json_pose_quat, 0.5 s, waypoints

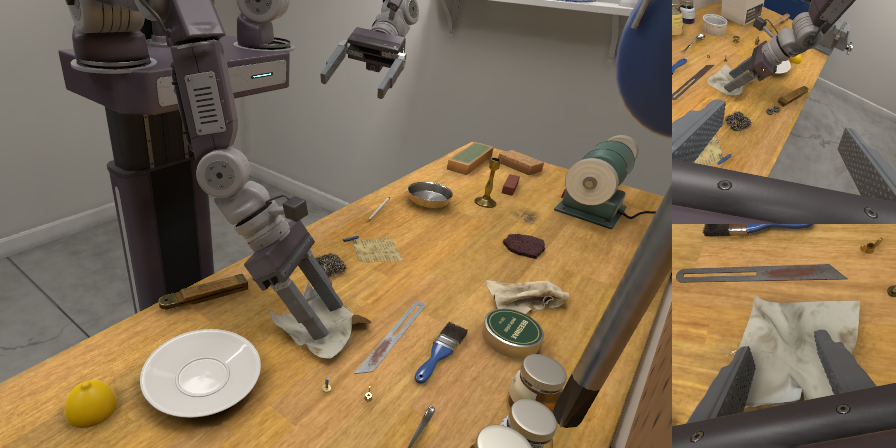R 602 -197 918, 58 22 -79, 35 -94 0, 59. L 381 124 1180, 21 -87 -44, -96 -27 8, 110. Camera 949 -641 1395, -53 69 -49, 77 63 6
{"right": {"position": [0.602, -0.197, 0.918], "rotation": [0.060, -0.930, -0.169, -0.322], "gripper": 0.059}, "left": {"position": [0.381, 0.124, 1.180], "rotation": [0.347, 0.690, -0.492, 0.402], "gripper": 0.110}}

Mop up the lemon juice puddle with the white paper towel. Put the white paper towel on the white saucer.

{"right": {"position": [0.617, -0.170, 0.917], "rotation": [0.059, -0.930, -0.168, -0.320], "gripper": 0.060}, "left": {"position": [0.383, 0.123, 1.180]}}
